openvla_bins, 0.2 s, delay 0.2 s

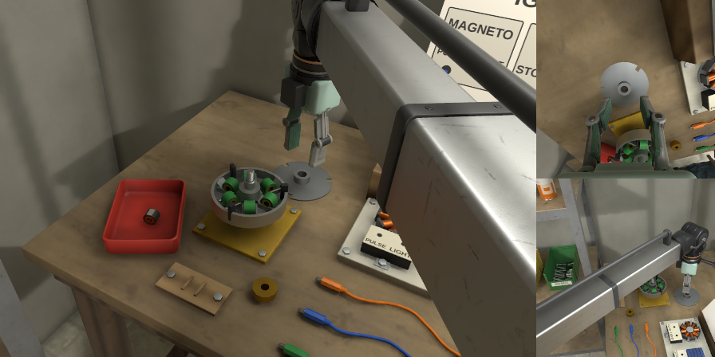R 57 -47 723, -5 78 62, 63 51 -59, 46. Base. Camera 481, 5 -78 -62

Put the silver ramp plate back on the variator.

129 128 128 128 128 128 122 128 128 128
